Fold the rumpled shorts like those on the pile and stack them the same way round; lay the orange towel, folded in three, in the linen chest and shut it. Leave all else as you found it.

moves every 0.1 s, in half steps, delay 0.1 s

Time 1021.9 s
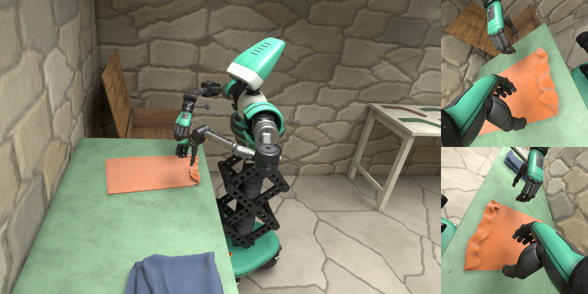C528 R472705649493600501485500401063t515508624i521586625m504585625r488586622l472588609e499668753 L484705591494600496552500414063t515492625i521415625m504414626r488414621l473412609e561652517

hold
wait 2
R489498498500506500500t500506500i500494500m500495500r500495500l500494500 L493498493500494500500t500496500i500506501m500505500r500505500l500505500
R477496494499510498500 L484494487502486499500
R464492494499516498500m500495500r500495500 L472492481503478500500t500496500i500505500m500505500r500505500
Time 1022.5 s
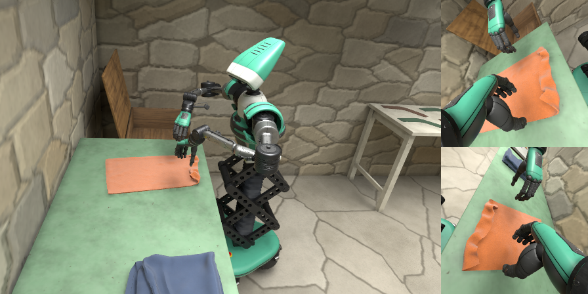C528 R470704649494600501481500402055t515512624i521582625m504582625r488583622l472583609e498668752 L482704589495600496556500417056t515489625i521419626m504418626r488417621l473416610e561651517

R455492492499522498500t500504500i500498500m500499500r500497500 L465492478503474500500t499500500i500500499m500501500l500502500
R451494490499524498500t500511499i500494500m500497499 L461494476503470498500t500493499i500503499m500502499
R451494490498524497500t500501500i500499500m500499500 L462494478503470498500t500499500i501500500m500501500r500501500
R451494490499524498500t500498500 L462494478503470500500t500496500i500503501m500502500
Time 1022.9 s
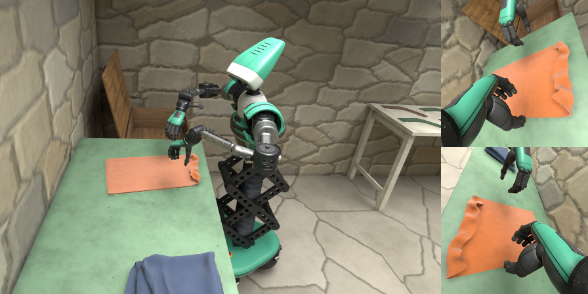C528 R461703647496600501467499406044t515519624i521577625m504579625r488580622l472582609e495669749 L475703585496600497570501429050t515486624i521421625m504420625r488420621l473418609e560652517

R453496492499524498500 L463496479503470500500t500501500i500499500m500501500
R454498491497524500500 L462498480503470500500e484496501
R454498491497524500500 L461498483503470500500i500499500e480492502
R454498491499524498500 L462496485503470498500
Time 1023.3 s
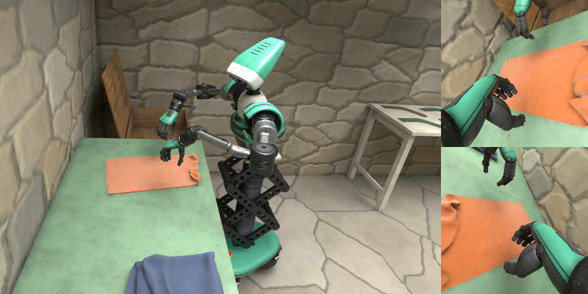C528 R450702645497600500450498413049t515515624i521579625m504579625r488580622l472582609e492670745 L467702581497600499584502446049t515486624i521421625m504421625r488420622l473418609e556651518

R455500492499524498500 L464498486503470498500m500499500
R454498491499524498500 L463498489503470500500
R455500492499524498500 L464500491503470500500
R457504491498524501500 L463504492500470500500
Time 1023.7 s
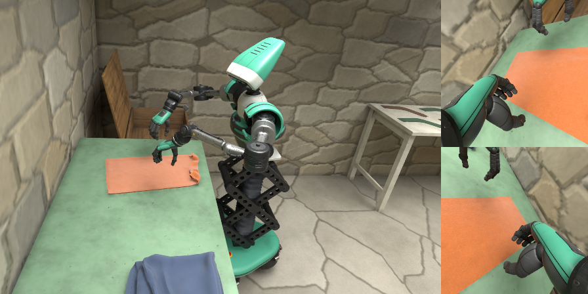C528 R441702643499600499435499424049t515515624i521579625m504579625r488580622l472582609e488671740 L459702578498600501594502467050t515486624i521421626m504421625r488420622l473418609e551651518

R458510488498524501500 L463510492500470500500
R459516487500524500500 L463516496500472500500
R461522486501524502500 L464520494500470500500
R460526484501524502500 L464526494498470501500
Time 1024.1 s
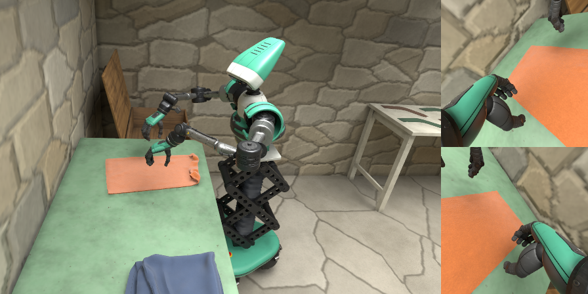C528 R431705641499600499423499437049t515515624i521579625m504579625r488580622l472582609e485673734 L450705576499600501599501488050t515486624i521421626m504420625r488420622l473418609e543652520

R460530484500524500500 L465530495500470503500
R461534483500522500500e489508466 L466534497501470502500
R463538482501522502500e488508465 L464536498500470500500
R463540482500524503500 L464540498500470500500
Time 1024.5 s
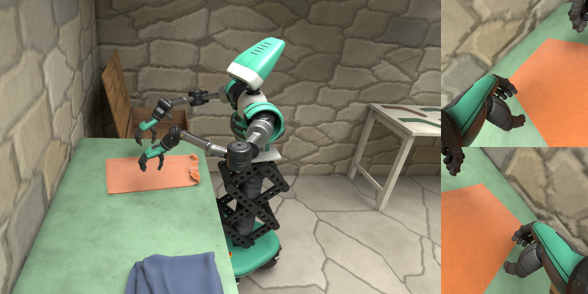C528 R423712637499600499413499451049t515515624i521579625m504579625r488580622l472582609e482675726 L443712575498600500599502512050t515486624i521421626m504420625r488420622l473418609e535655523

R465542481500524500500 L466542500500472500500e458514524
R471532483500520500500 L471532501498476501500
R480524489501514502500 L480524499498482501500
R490514497 L493514500
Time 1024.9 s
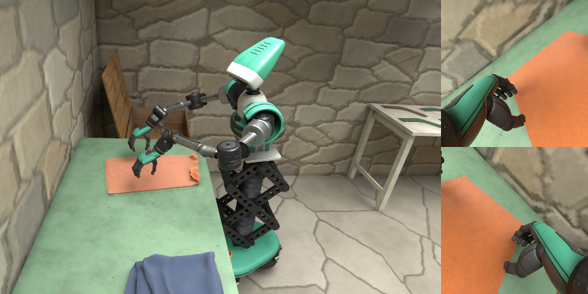C528 R415720634499600500406499466049t515515624i521579625m504579625r488580622l472582609e480677718 L436720575498600499595502531050t515486624i521421626m504420625r488420622l473418609e526658529

L498502501
L500498500500500500500
hold
R500502500 L500500500
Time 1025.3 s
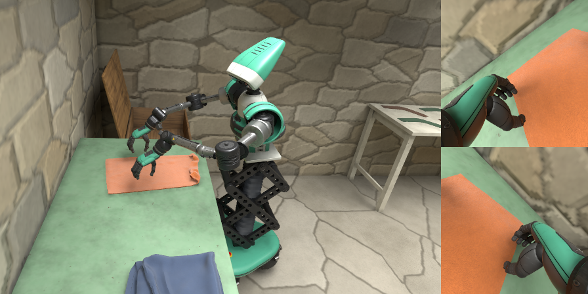C528 R415721633498600500406499467049t515515624i521579625m504579625r488580622l472582609e480678716 L435721575499600499594502533050t515486624i521421626m504420625r488420622l473418609e525659530

R500510500 L501510502
R503522500498500501500 L504524502
R503538500 L506538501
R501546502 L506548501
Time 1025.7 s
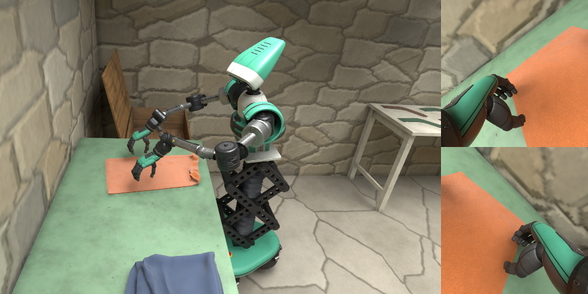C528 R415725633498600499406498467049t515515624i521579625m504579625r488580622l472582609e480679716 L435725575499600499594502533050t515486624i521421626m504420625r488420622l473418609e525660530

R503542500 L504544502
R501530502 L504532502
R501516502 L502514503
L501502502
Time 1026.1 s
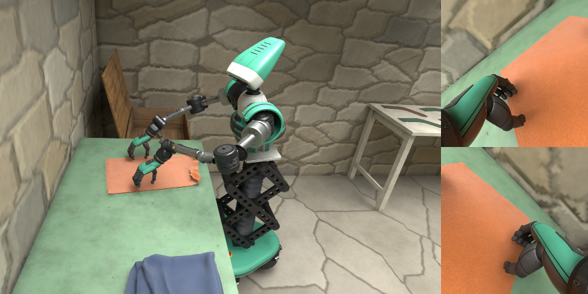C528 R415733634498600499406498467049t515515624i521579625m504579625r488580622l472582609e482683716 L436733575499600499594501533050t515486624i521421626m504420625r488420622l473418609e525663531

hold
hold
L500500500
R500502500 L500504500
R500504500 L500506500
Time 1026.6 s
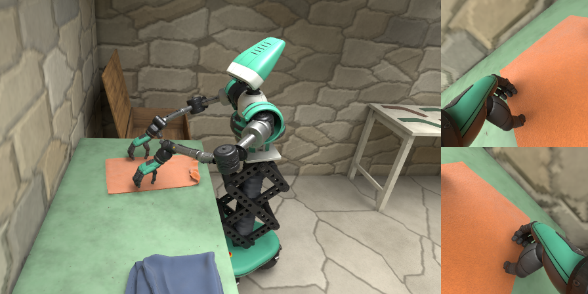C528 R415733634498600499406498467049t515515624i521579625m504579625r488580622l472582609e482683716 L436733575498600499594502533050t515486624i521421626m504420625r488420622l473418609e525664531

R502506499 L500506500
R500506500 L500506500
R500506500 L500506500
R500506500 L500508500
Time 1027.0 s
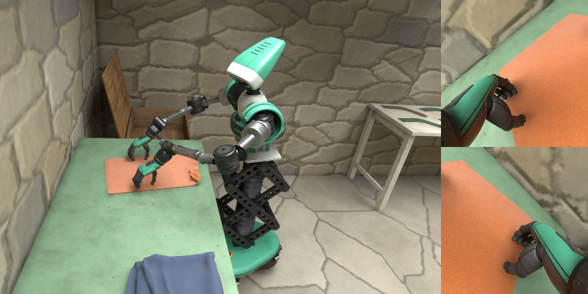C528 R415734633498600499406498467050t515514624i521579625m504579625r488580622l472582609e482684716 L436735576498600499594502533050t515486624i521421626m504420625r488420622l473418609e524665531

R501506502 L502508499
R501506502 L502506499
R500508500 L500508500
L500508500
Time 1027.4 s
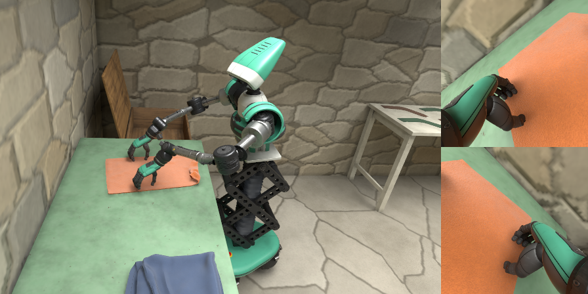C528 R415735634498600499406498467049t515515624i521579625m504579625r488580622l472582609e483684716 L436736576498600499594502533050t515485624i521421626m504420625r488420622l473418609e524665531

hold
Lt500500501
Ri500500501 Lm499501501
hold
Rt500502500i500498500m500497500r500497500l500496500 Lt500498500i500503500m500503500r500503500l500501500
Rt500505500i500494500m500495500r500495500l500494500 Lt500495500i500505500m500506500r500505500l500504500
Rr500495500l500494500 Li500505500r500505500
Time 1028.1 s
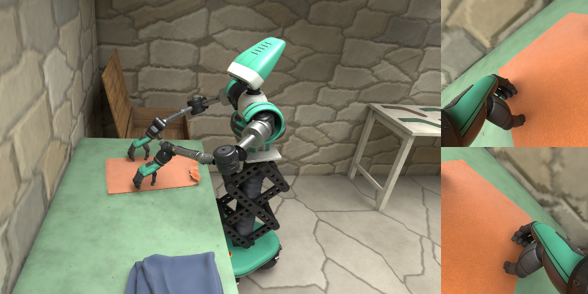C528 R415735634498600499406498467049t515515624i521578626m504578625r488578622l472580609e483684716 L436736576498600500594502533048t515485625i521422626m504422626r488422622l473419609e524665531

Ri500495500m500495500r500495500l500494500 Li500505500m500505500r500505500l500504500
Rt500504500i500494499m500495500r500495500l500494500 Lt500495500i500506500m500506500r500505500l500504500
R500508500t500504500i500494499m500495500r500495500l500494500 Lt500495500i500506500m500506500r500505500
Rt500505500i500494500m500495500r500495500l500495500 Li500506500m500506500r500505500l500504500
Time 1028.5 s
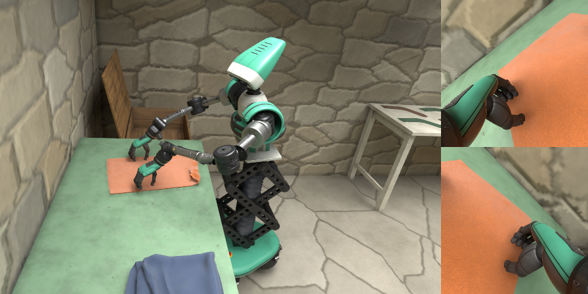C528 R415735633498600499406498467039t515517624i521571625m504571625r488571622l472571609e483684716 L436736576499600500594502533039t514483625i521430626m504430626r488429622l473425609e524665531

Rm500495500r500494500l500495500 Lt501494500i500506500m500506500r500505500l500504500
Rt500505500i500496500m500495500r500495500l500495500 Lt501493500i500506500m500506500r500505500l500504500
Rt500506500i500494500m500495500r500494500l500495500 Lt501493500i500506500m500506500r500505500l500504500
Rt500506500m500495500r500494500l500495500 Lt500492499i500507499m500506499r500505500l500505500
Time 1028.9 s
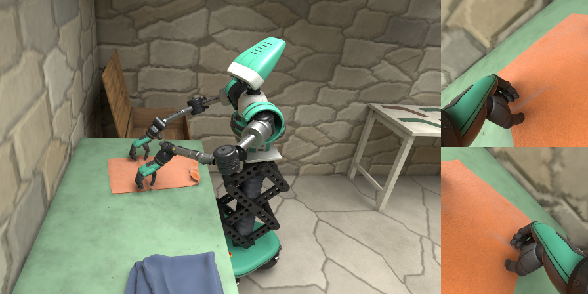C528 R415735633498600499406498467032t515520624i521567625m504567625r488565622l472566609e483684716 L436736576499600500594502533031t515481625i521436626m504435626r488434622l473429609e524665531

Rt500506500i500495500m500495500r500494500l500495500 L499508498t500492499i500507499m500506499r500505500l500505500
Rt500507500i500494500m500495500r500494500l501495500 Lt500492500i500506500m500506500r500505500l500505500
Rt500507500i500494500m500495500r500494500l501495500 Li500504500m500505500r500505500l500505500
Rt501508500i500494500m500495500r500494500l500495500 Lt501494500i500505500m500505500r500505500l500506500
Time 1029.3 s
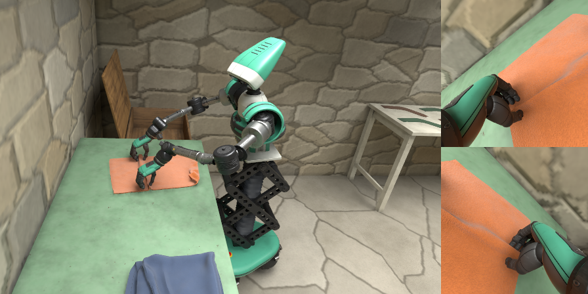C528 R415735633498600499406498467021t514524625i521560626m504561625r488558622l472559609e482684716 L436736576498600500594502533018t514475625i521443626m504442625r488440622l472435610e524665531

Rt501508500i500493500m500495500r500494500l500495500 Lt501491499i500506500m500506500r500505500l500506500
Rt501509499i500493499m500495500r500494500l500495500 Lt501490499i500506500m500506500r500505500l500506500
Rt500504499i500492499m500495500r500494499l500495500 Lt501496499i500507499m500506500r500505500l500506500
Ri500492498m500494500l500495500 Li500507498m500507499r500505500l500506500
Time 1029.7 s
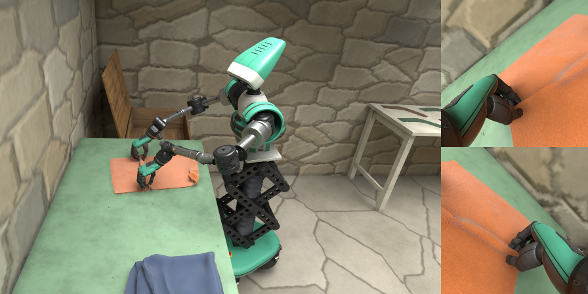C528 R415734633498600499406498467011t515529625i521554626m504556626r488551622l472553609e482684716 L436735576498600499594502533009t514471625i521448626m504447626r488446622l472442610e524665531

R500508500t500503499i500493498m500494499 Lt502481495i499510497m501506497r500506500l500508500
Ri500498499m500493499 Lt504466488i498515493m501509495
R501508502t500506499i500498499m500498499r500499500 Lt505456480i498520490m502511493
Rt501521494i499491496m501495497 Lt505459480
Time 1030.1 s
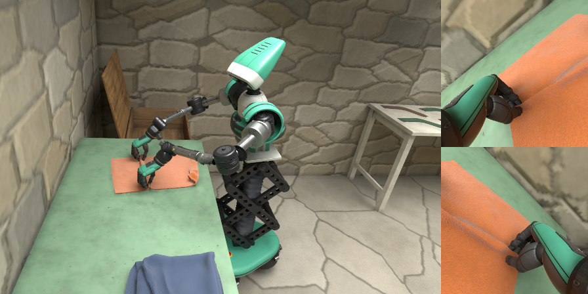C528 R415734633498600499406497467009t516527625i521551625m504552626r488548621l472549609e482684716 L436736576498600499594502533000t516467625i522452625m504452625r488453622l472450610e524665531

Rt503534487i498483493m501491495 Lm500510495
Rt504542480i497479490m501488494 L500508497i497521489
R500508500 Lt505460479m499511494
Rt503540480i497479489m501490495 L500508497t505459479
